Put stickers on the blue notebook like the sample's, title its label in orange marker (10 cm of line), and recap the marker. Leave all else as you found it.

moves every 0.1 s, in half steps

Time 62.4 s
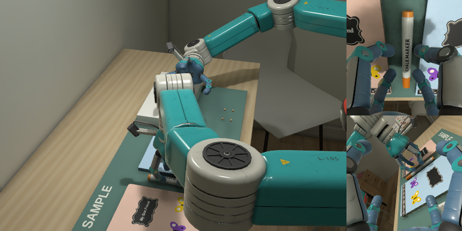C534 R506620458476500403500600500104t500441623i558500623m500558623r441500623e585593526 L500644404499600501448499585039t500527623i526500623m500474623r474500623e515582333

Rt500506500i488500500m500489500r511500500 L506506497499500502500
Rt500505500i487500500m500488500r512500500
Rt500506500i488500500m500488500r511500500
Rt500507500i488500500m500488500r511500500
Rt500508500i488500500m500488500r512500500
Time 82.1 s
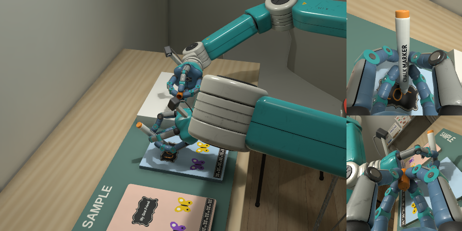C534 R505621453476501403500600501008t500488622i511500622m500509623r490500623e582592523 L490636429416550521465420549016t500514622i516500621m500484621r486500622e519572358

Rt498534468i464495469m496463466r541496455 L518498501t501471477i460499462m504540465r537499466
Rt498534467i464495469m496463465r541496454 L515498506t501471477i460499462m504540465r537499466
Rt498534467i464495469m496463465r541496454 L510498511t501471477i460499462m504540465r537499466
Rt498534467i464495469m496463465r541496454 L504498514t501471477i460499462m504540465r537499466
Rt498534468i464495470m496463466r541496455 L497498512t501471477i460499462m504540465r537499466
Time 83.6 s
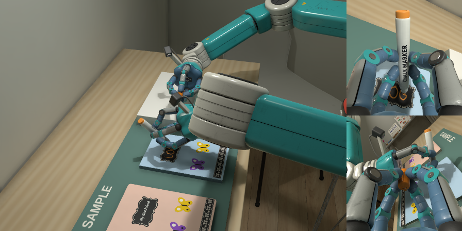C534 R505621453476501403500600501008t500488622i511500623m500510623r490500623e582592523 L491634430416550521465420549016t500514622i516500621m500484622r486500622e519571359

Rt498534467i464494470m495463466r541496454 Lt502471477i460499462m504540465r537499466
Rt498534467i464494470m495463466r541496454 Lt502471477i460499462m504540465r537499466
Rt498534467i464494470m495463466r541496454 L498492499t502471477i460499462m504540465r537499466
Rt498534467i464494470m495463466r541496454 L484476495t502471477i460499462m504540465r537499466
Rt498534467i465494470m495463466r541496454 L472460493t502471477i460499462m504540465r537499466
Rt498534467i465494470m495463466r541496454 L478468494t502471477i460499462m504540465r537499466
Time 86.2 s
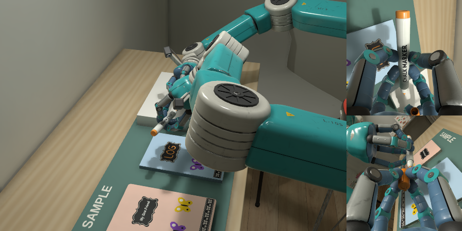C534 R505621452476501403500600501008t500489622i512500623m500510623r490500623e582592523 L496622425444582510422451462016t500514622i516500621m500484622r486500622e517570349

R497498477499500502500t498528478i477492485m493474481r534494469 L511486493523476481500t502471477m505540465r537499466
R496496479t498528478i477492485m493474481r536494466 L511488493520476482500t502471477m505540465r537499466
R498496487t498529476i476492485m493473480r537494465 L509492496512486488500t502471477m505540465r537499466
Rt498530475i476492485m493473481r536494466 Lt502471478i460499462m505540466r537499467
R503498499t498530475i476492485m493473481r536494466 Lt502471478i460499462m505539466r537499467
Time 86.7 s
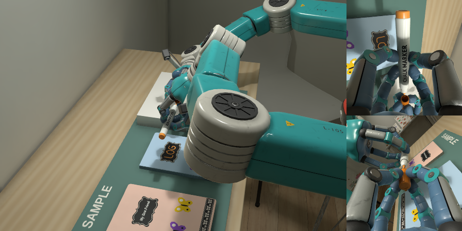C534 R504621448476500403500600500008t500489622i512500623m500511623r490500623e580593522 L498620424452587513423465447016t500514622i516500621m500484622r486500622e517571345

Rt498530474i476492484m493473480r536494465 Lt502471477i460499461m505540465r537499466
R502498497499500497500t498527475i475492483m493468476r536495465 Lt502471477i460499461m505540465r536499466
R500498484496500486500t498521481i473494482m494461470r530495473 Lt502471477i460499462m505540465r536499467
R497496473494500475500t498520482i472494481m494461469r529495475 Lt502471477i460499462m505540465r536499467
R496496472495500481500t498520482i472494481m494461468r530496474 Lt502471477i460499462m505540465r536499467
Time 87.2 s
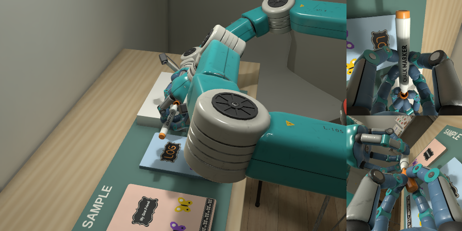C534 R503621445476500403509600498006t500497617i513500623m500516626r494500621e579593520 L498620424451586513423465447016t500514622i516500621m500484622r486500622e517571345

R497496477t498519483i472495481m494460467r532496471 Lt502471477i460499462m505540465r536499467
R499496486501500505500t498519484i472495481m495460467r532496472 Lt502471477i460499462m505540465r536499467
R502496489505500515500t498519485i472496481m495459466r531496473 Lt502471477i460499462m505540465r536499467
R501496494506500522500t498518485i471496480m495459465r531497472e499498497 Lt502471477i460499462m505540465r536499467
R499496497506500525500t498518485i471496480m495459464r531497472 Lt502471477i460499462m505540465r536499467
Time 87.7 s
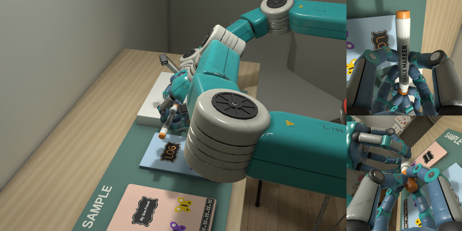C534 R503621441476500403501600500006t500497617i513500623m500516626r493500621e578593519 L498620424451586513423465447016t500514622i516500621m500484622r486500622e517571345

R498498499507500527500t498517486i471497480m495458463r531497473 Lt502471477i460499462m505540465r536499467
R498500499507500527500t498517486i471497479m495458462r531497473 Lt502471477i460499462m505540465r536499467
R499500497507500527500t498516487i471497479m495458461r531498473 Lt502471477i460499462m505540465r536499467
R501500494507500523500t498517486i468498476m496456458r532498471 Lt502471477i460499462m505540464r536499467
R502498492501500505500t498519484i465498471m496454451r535499466 Lt502471477i460499462m505540464r536499467
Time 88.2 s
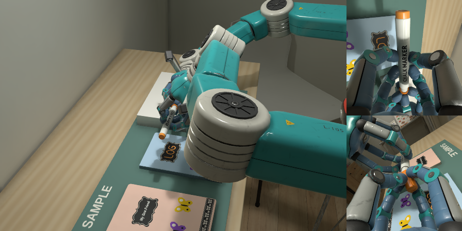C534 R502621441476501403479598506006t500497618i513500623m500516626r493500621e578595519 L498620424451586512423464447016t500514622i516500621m500484622r486500622e517571345

R501496491496500484500t498521481i462499466m497453445r537499462 Lt502471477i460499462m505540465r536499467
R500496488492500470500t498522480i460499463m498452442r538499459 Lt502471477i460499462m505539465r536499467
R499496486491500467500t498522481i460499463m497453443r537499461 L503494502502500501500t502471477i460499462m505539465r536499467
R501496487494500478500t498521482m498453443r535499466 Lt502471477i460499462m505539465r536499467
Rt498521482m498453442 Lt502471477i460499462m505539465r536499467
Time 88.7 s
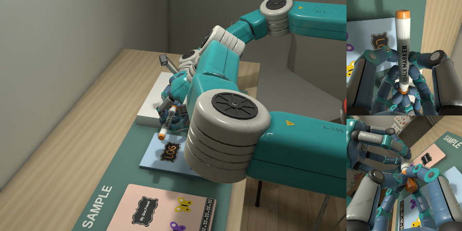C534 R502621440475501403499600501006t500497618i512500623m500516625r493500621e577594518 L497620423451586512424464446016t500514622i516500621m500484622r486500622e517571345

Rt498521483m498453442r536500464 Lt502471477i460499462m505539465r536499467
Rt498520483i460500462m498453441r537500462 Lt502471477i460499462m505539465r536499467
R502498492t498520484m498453441r537500463 Lt502471477i460499462m505539465r536499467
R504496500t498520484i460501462m498453441r536501464 Lt502471477i460499462m505539465r536499467
R506496506499498502500t498519484i460501461m498453440r536501464 Lt502471477i460499462m505540465r536499467
R507496504504498514500t498519485i460501461m498453440r537501462 Lt502471477i460499462m505540465r536499467
R505498499507500527500t498519486i460501461m498453440r537501463e501502503 Lt502471477i460499462m505540465r536499467
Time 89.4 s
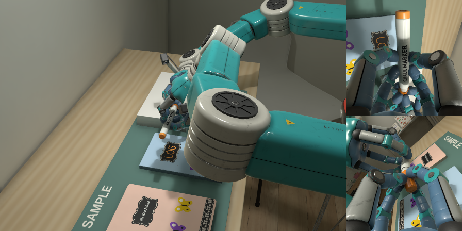C534 R502621441476500403497600501006t500496618i512500623m500516625r493500621e578595519 L498620424451586512423464446016t500514622i516500621m500484622r486500622e517571346

R502496497508500535500t498514491i464502470m497455449r532502472 Lt502471477i460499462m505540465r536499467
R499494497509498533500t498512493i466502473m497456454r529502476 Lt502471477i460499462m505540465r536499467
R498496499507498520500t498515490i463503468m498455448r532503472 L502496501t502471477i460499461m505540465r536499467
R498500499501500505500t498518486i460502462m498454442r535502466 Lt502471477i460499461m505540465r536499467
R499502497496500486500t498520485i459502460m498453440r536503464 Lt502471477i460499462m505540465r536499467
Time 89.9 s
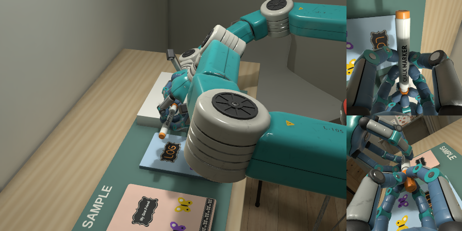C534 R502621441476501403473596507007t500495619i513500623m500515625r493500621e578596519 L498620424451586513424464446016t500514622i516500621m500484622r486500622e517571345

R502502497492500470500t498519485i459503459m498454439r536503464 Lt502471477i460499462m505540465r536499467
R504498498491502464500t498518486i459503459m499454439r536503464 Lt502471477i460499462m505540465r536499467
R504496498491502467500t498518486i459503459m499454439r536503464 Lt502471477i460499462m505540465r536499467
R502496497500500493500t498518487i459503459m499454440r536504465 Lt502471477i460499462m505540465r536499467
R500496493507498520500t499518487i459503459m499454440r536504465e496502495 Lt502471477i460499462m505540465r536499467
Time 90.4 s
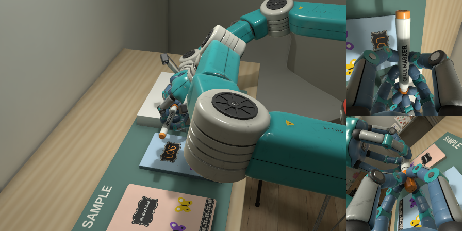C534 R502621441476500403496600501006t500496619i512500623m500515625r493500621e578595519 L498620424451586512423464446016t500514622i516500621m500484622r486500622e517571345

R499498490509500533500t499517487i459504458m499454439r536504465 Lt502471477i460499462m505540465r536499467
R500498488508500535500t499517487i459504458m499454439r535504465 Lt502471477i460499462m505540465r536499467
R502496489506498522500t499517488i459504458m499454440r535505466 Lt502471478i460499462m506540465r536499468
R501496491502498508500t499517488i459504458m499454440r535505466 Lt502471478i460499462m506540465r536499468
R501496491t499516488i459504457r535505466 Lt502471478i460499462m506540465r536499468
